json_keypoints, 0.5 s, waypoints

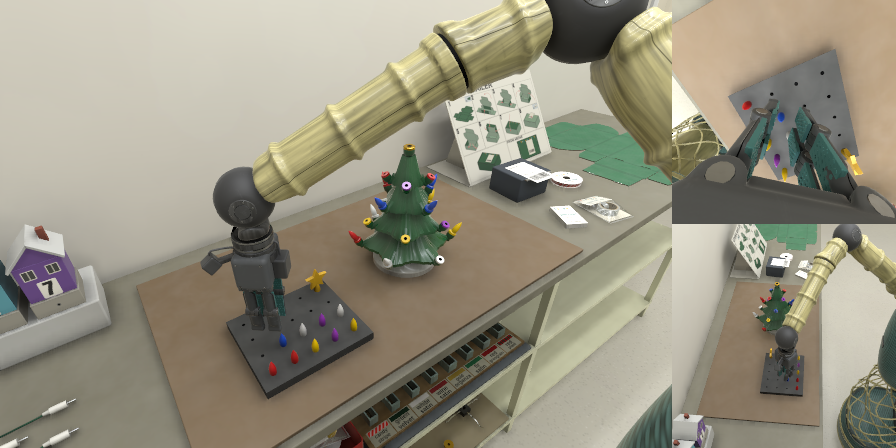R 632 271 966, 0 0 -100, 83 -56 0, 25. Base. Camera 126 377 1466, 76 -37 -54, -47 -88 -5
{"arm": {"points": [632.5, 271.3, 1085.7, 614.0, 283.6, 965.6, 650.9, 258.6, 965.7]}, "base": [0.0, 0.0, 0.000]}

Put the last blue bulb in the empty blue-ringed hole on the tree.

{"arm": {"points": [631.6, 271.0, 1028.6, 613.1, 283.3, 908.6, 650.1, 258.3, 908.6]}, "base": [0.1, 0.0, 0.000]}
